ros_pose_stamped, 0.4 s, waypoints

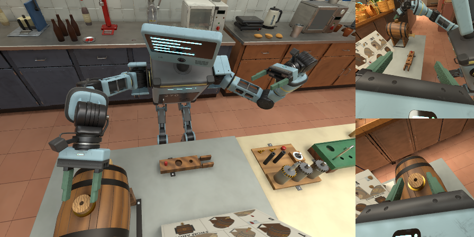R 776 -387 339, 78 -16 -60, -21 -98 0, 59. L 420 303 401, 19 -93 -32, -96 -11 -25, 110. Base. Camera 959 -190 793, -67 15 -72, 17 98 5
right_pose: {position: {x: 0.7760, y: -0.3873, z: 0.3385}, orientation: {x: 0.890, y: -0.093, z: 0.444, w: 0.046}}
right_gripper: {position: 0.0595}
left_pose: {position: {x: 0.4198, y: 0.3034, z: 0.4006}, orientation: {x: 0.554, y: -0.593, z: 0.499, w: 0.304}}
left_gripper: {position: 0.1100}
base: {forward: 0.0000, left: 0.0000, turn_left: 0.000}

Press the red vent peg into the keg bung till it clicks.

right_pose: {position: {x: 0.7235, y: -0.3468, z: 0.3676}, orientation: {x: 0.892, y: -0.063, z: 0.447, w: 0.030}}
left_pose: {position: {x: 0.4196, y: 0.3039, z: 0.4005}, orientation: {x: 0.554, y: -0.593, z: 0.499, w: 0.304}}
